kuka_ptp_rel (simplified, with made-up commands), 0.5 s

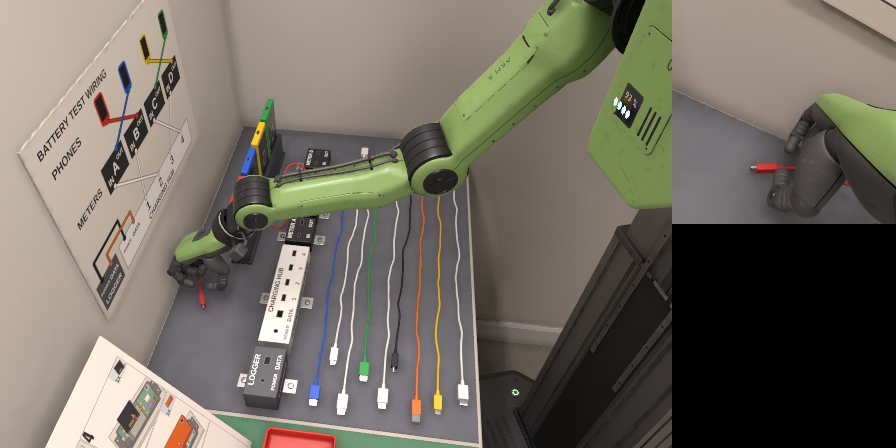R joints 29 6 55 -46 24, 652 -220 23, 6 15 -99, 93 -37 0, 10, tips 18 29 107, 18 65 108, 6 44 74, -10 40 66. Torso joints 834. Base. Camera 526 412 824, -13 -68 -73, -98 18 0

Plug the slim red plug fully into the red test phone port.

PTP_REL {A1 1.18, A2 -1.06, A3 -2.97, A4 1.71, A5 -0.92}
GRIP(10.6)
